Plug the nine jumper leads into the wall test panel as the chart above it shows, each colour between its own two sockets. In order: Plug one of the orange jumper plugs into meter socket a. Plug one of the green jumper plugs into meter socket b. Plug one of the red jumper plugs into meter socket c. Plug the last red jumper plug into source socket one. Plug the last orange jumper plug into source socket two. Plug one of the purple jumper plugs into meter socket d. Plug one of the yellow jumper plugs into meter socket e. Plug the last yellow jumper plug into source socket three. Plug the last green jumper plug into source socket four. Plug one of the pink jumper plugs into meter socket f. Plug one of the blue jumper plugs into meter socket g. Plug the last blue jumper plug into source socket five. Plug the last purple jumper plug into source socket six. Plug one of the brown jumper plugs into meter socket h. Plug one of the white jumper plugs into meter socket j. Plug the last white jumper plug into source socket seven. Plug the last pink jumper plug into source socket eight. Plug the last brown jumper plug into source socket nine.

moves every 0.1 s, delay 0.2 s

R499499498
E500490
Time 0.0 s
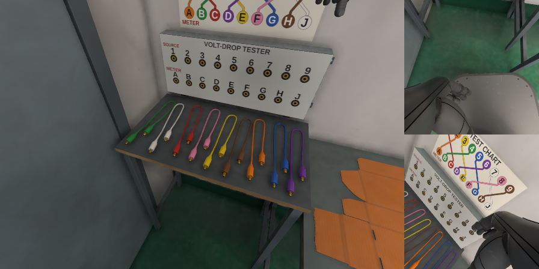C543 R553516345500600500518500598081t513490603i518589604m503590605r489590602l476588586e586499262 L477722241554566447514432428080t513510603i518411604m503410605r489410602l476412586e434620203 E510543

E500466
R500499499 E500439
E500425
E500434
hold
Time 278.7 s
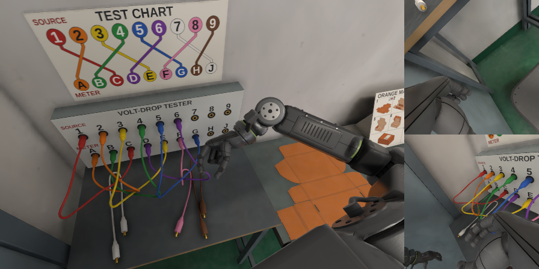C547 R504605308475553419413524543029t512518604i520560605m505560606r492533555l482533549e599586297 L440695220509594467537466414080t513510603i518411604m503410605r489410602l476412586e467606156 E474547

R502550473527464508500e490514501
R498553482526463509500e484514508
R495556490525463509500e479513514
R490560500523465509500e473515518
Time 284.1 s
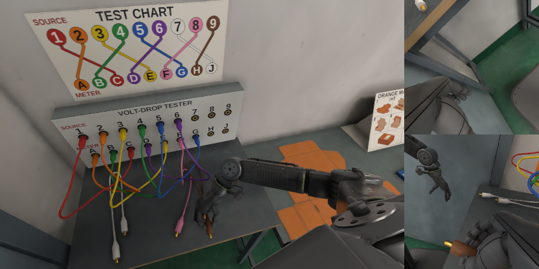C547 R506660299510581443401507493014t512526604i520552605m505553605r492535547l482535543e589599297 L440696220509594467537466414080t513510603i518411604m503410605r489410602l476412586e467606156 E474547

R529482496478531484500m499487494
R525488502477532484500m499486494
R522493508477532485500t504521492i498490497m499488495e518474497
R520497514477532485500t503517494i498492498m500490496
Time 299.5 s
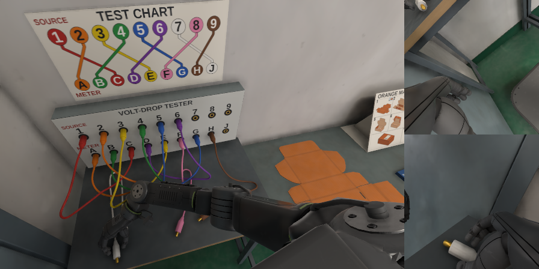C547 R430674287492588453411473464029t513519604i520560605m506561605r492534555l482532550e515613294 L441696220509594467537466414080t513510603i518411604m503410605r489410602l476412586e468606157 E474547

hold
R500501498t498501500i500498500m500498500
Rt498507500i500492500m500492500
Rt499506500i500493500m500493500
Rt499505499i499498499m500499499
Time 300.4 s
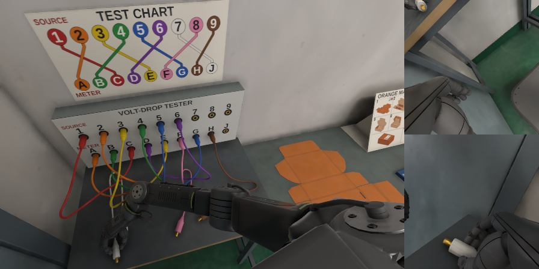C547 R430675286492588453411473463016t513526604i519554605m506555604r492534554l482533549e515613294 L441696220509594467537466414080t513510603i518411604m503410605r489410602l476412586e468606157 E474547

R501491500r500500498l501500498
R501485500r500500498l500500498
R501479500i499496499r500500498l500500498e512497512
R501476500
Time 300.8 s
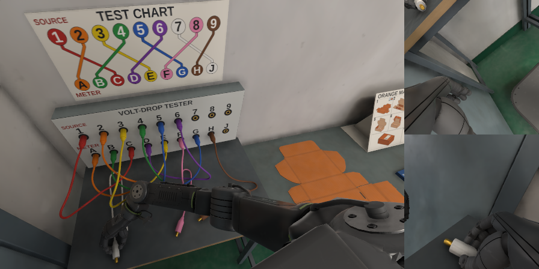C547 R430673286492588453411473463015t513526604i520553605m505554604r492534552l483533546e516613295 L441696220509594467537466414080t513510603i518411604m503410605r489410602l476412586e468606157 E474547

R501480499m500496499r500500498l500501498
Rt501509498r500501498
Rt501508498
Rm500495498r500501498l500501499
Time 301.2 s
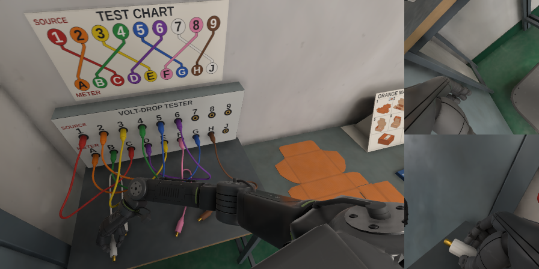C547 R429667286492588453411473463015t513526604i519553605m505554605r492534549l482534544e520612298 L441696220509594467537466414080t513510603i518411604m503410605r489410602l476412586e468606156 E474547

Rt501509498i500495499
Rr500501499
R502498499500501500500t501511497m500494498
R507493493499505498500t501516494i499492498m500492497
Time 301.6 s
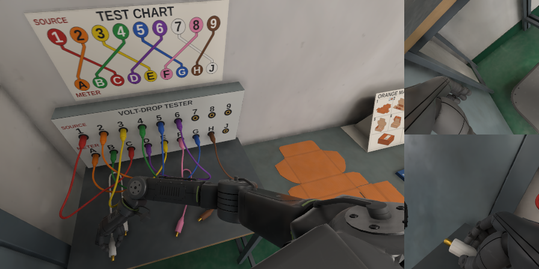C547 R430666286492588453411473463015t513526604i520553605m505554605r492535547l482535543e520612298 L441696220509594467537466414080t513510603i518411604m503410605r489410602l476412586e468606157 E474547

R515487486498511496500t501517494
R526478479496519493500t501518494i499491498m500491497
R536471474494526492500t502520493i498490497m500490496
R545465473492532491500t502522491i498489496m500488495
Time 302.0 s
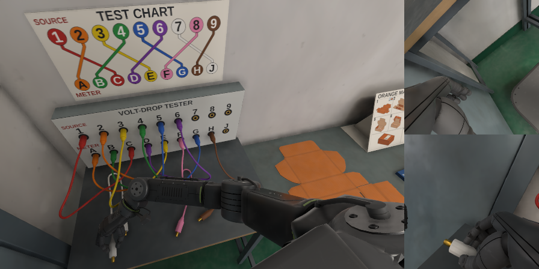C547 R432664284492588453408475469014t513527604i520552605m505554605r492536547l482535543e528614300 L441696220509594467537466414080t513510603i518411604m503410605r489410602l476412586e468606156 E474547

R551461476489535492500t503525489i498488495m499487494
R556459484488537493500
R560458493487537494500
R565460503486537495500
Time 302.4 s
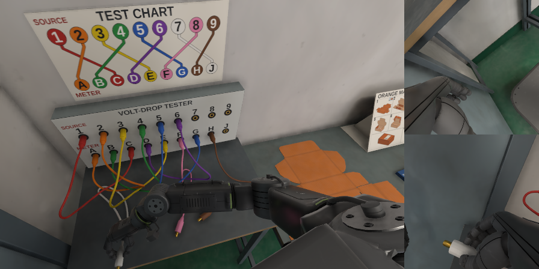C547 R445654277484585450401484503013t513527604i520552605m505554605r492536547l482535543e551615300 L440696220509594467537466414080t513510603i518411604m503410605r489410602l476412586e468606156 E474547

R568461513486537496500
R572464523485537497500
R573466531485535499500
R574469537485533500500
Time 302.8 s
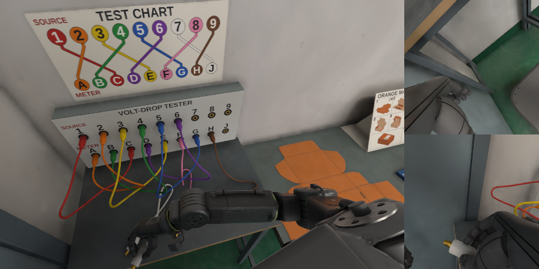C547 R463642278468579448410492543013t513528604i520552605m505554605r492536547l482535543e577613291 L440696220509594467537466414080t513510603i518411604m503410605r489410602l476412586e467606157 E474547

R574471541486531501500
R575475542486530502500
R574477540486528503500
R562483531488523503500
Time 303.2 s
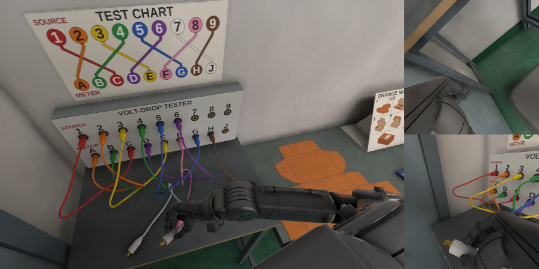C547 R485632290449571451431501572013t513528604i520552605m505554605r492536547l482535543e601594285 L440696220509594467537466414080t513510603i518411604m503410605r489410602l476412586e467606157 E474547

R548487521490517503500
R535492514492512503500
R530494511493510502500e514470481
R530496512494510501500e515494458
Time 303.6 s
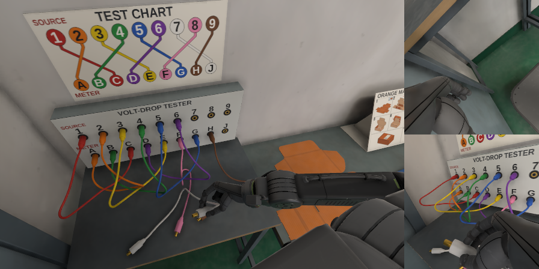C547 R504626299435563457451509587013t513528604i520552605m505554605r492536547l482535543e613569284 L440695220509594467537466414080t513510603i518411604m503410605r489410602l476412586e467606157 E474547

R538497514493512501500e515515428
R548497515492514503500e510527407
R554496513490515505500e501532400
R563496511488517507500t504524490m500486494e489533398
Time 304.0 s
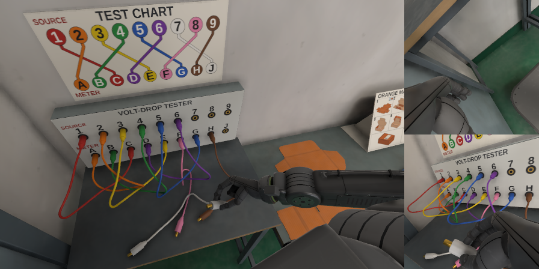C547 R514625303430559460461515591013t513528604i520552605m505554605r492536547l482535543e618570267 L440695220509594466537466414080t513510603i518411604m503410605r489410602l476412586e467606156 E474547

R573498511486519508500e476537402
R582502509484520509500e464542410
R587506505483520510500e456546427
R589511501483520510500e455546447
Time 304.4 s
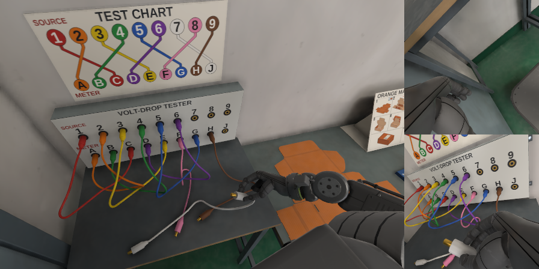C547 R533624308419549467477525594013t513527604i520552605m506554605r492536547l482535543e612581237 L440696220509594467537466414080t513510603i518411604m503410605r489410602l476412586e467606157 E474547

R588515497482519510500e466533467
R586519498479519511500
R583522503476519513500
R571524513473520514500
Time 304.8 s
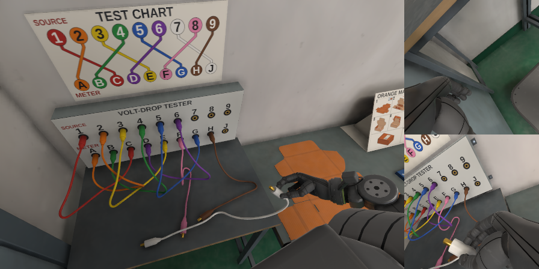C547 R560626309409535477493540591013t514527604i520552605m506553605r492536547l482535543e601592224 L440695220509594467537466414080t513510603i518411604m503410605r489410602l476412586e467606157 E474547

R554525524470520514500
R526525537468519514500
R499524550467518513500
R474521558468515512500
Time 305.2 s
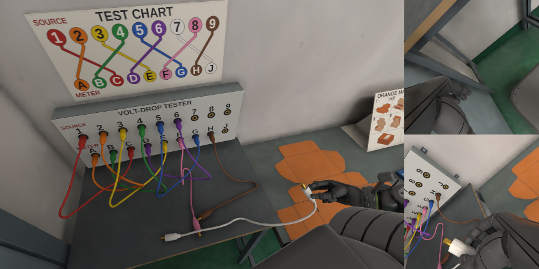C547 R580632314402515490502564577013t514527604i520552605m506553605r492536547l482535543e604593231 L440695220509594467537466414080t513510603i518411604m503410605r489410602l476412586e467606157 E474547

R456518561471513510500e509505557
R444515561473511508500
R438514559475509507500
R436513558475508506500
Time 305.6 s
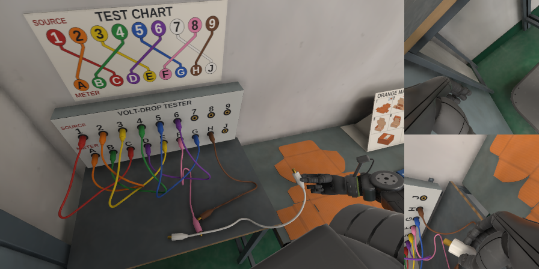C547 R573638331400499503501585552013t514527604i520552605m506553605r492536547l482535543e607595248 L440695220509594467537466414080t513510603i518411604m503410605r489410602l476412586e467606157 E474547

R435512558474508506500
R436513559472509505500
R437513560470509505500
R442514559472508504500
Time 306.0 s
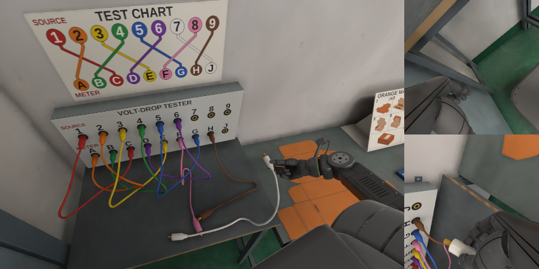C547 R554642349401493512496596527013t515527604i520552605m506553605r492536547l482535543e604598268 L440695220509594467537466414080t513510603i518411604m503410605r489410602l476412586e467606157 E474547

R449513557477507502500
R458513550484505500500
R467512543491503499500
R477509530
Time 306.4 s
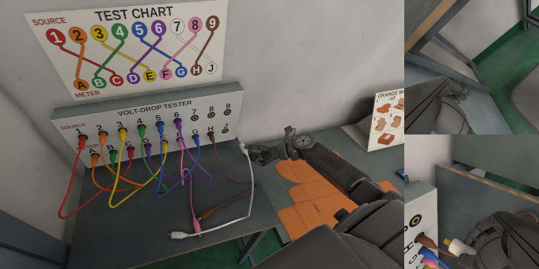C547 R537646367403492521491600500013t515527604i520552605m506553605r492536547l482535543e592602288 L440695220509594467537466414080t513510603i518411604m503410605r489410602l476412586e467606156 E474547

hold
hold
R497500502t500523490i498489496
Rt499517494i499492497m499491495
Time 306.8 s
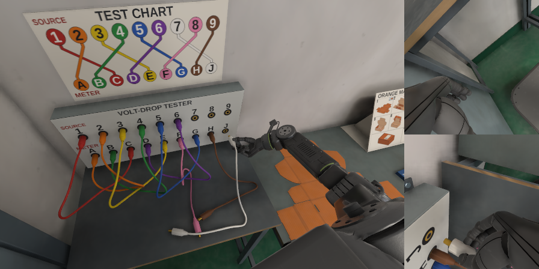C547 R530649376403493523492600495013t515527604i520552605m506553605r492536547l482535543e584604296 L440695220509594466537466414080t513510603i518411604m503410605r489410602l476412586e467606156 E474547

hold
hold
Ri498493498
hold
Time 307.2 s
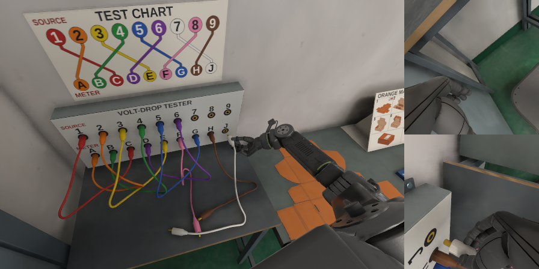C547 R530650377403494523492600495013t513526604i520551605m505553604r492536547l482535543e584604296 L440695220509594467537466414080t513510603i518411604m503410605r489410602l476412586e467606156 E474547

hold
hold
R499499503501499500500
R497500507502498501500
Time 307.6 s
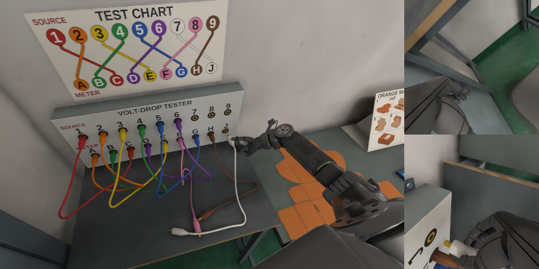C547 R530650377403494524492600495013t513526604i519552605m505553604r492536547l482535543e584604296 L440695220509594466537466414080t513510603i518411604m503410605r489410602l476412586e467606156 E474547

R495500510503497501500
R495501511
R495500511502498500500
R495499510t503518494
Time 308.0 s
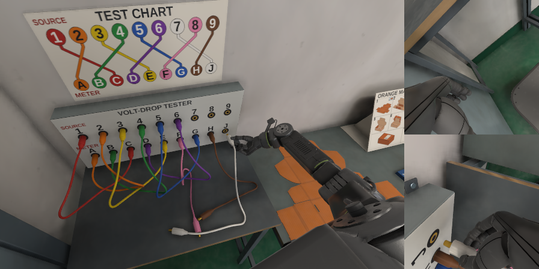C547 R529650379403492521492600497013t513526604i519552605m505553604r492536547l482535543e580604299 L440695220509594467537466414080t513510603i518411604m503410605r489410602l476412586e467606156 E474547

R496499509
R497499507
R497499507
R498499506
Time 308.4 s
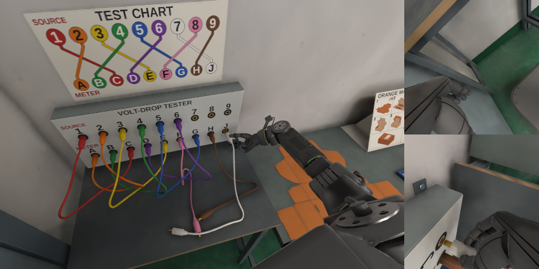C547 R528650382402492520492600498013t513526605i519552605m505553604r492536547l482535543e577604302 L440695220509594466537466414080t513510603i518411604m503410605r489410602l476412586e467606156 E474547

R498499505
Rt503520492i499491497m500490496
Rt503523490i499490496m500489495
Rt504525489i499489496m499488495
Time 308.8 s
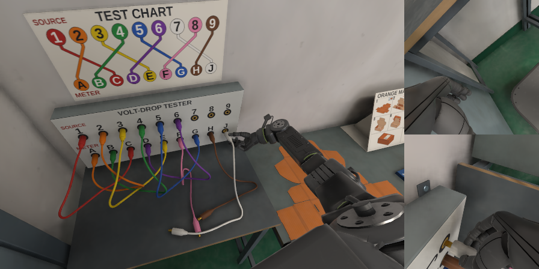C547 R528650384402492520492600497013t513526605i519552605m505553604r492536547l482535543e575603305 L440695220509594467537466414080t513510603i518411604m503410605r489410602l476412586e467606157 E474547

hold
hold
R499498498
R500498493
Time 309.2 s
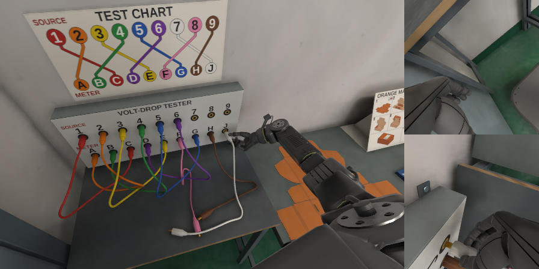C547 R528650384402493520492600497013t512527604i519551605m504553604r492536547l482535543e574603305 L440695220509594467537466414080t513510603i518411604m503410605r489410602l476412586e467606157 E474547

R501499489
R503499486
R502499487t502517494i499493498m501491496r499501499
hold
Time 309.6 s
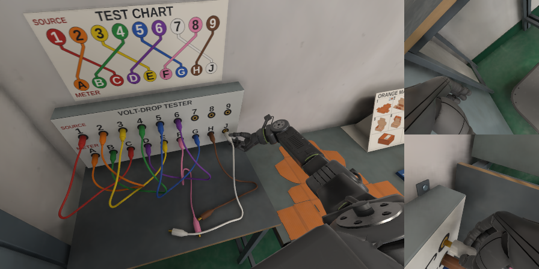C547 R528650382402493520492600497013t513527604i519552605m504553604r492536547l482535543e578604301 L440695220509594466537466414080t513510603i518411604m503410605r489410602l476412586e467606156 E474547

hold
R500499498
hold
hold
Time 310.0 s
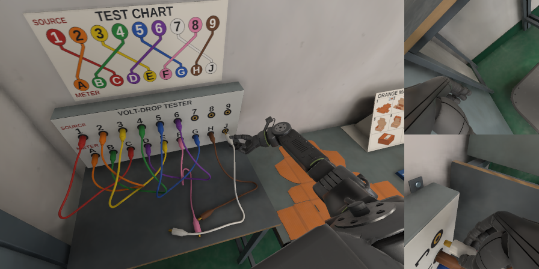C547 R528650380402492520492600498013t514527604i519552605m506553604r491536547l482535543e580604300 L440695220509594467537466414080t513510603i518411604m503410605r489410602l476412586e467606156 E474547

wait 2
R499499498
hold
R499499498
hold
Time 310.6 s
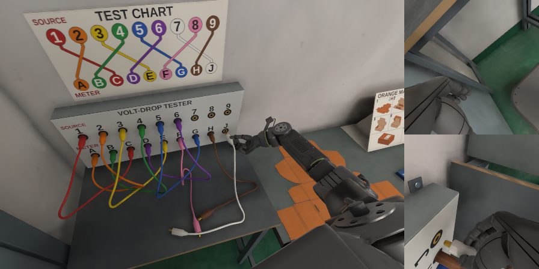C547 R529650379402492520492600498013t514527604i519552605m506553604r491536547l482535543e580604299 L440695220509594466537466414080t513510603i518411604m503410605r489410602l476412586e467606156 E474547

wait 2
R498499502501503501500
R497499505503505501500
R496499506
R496499507
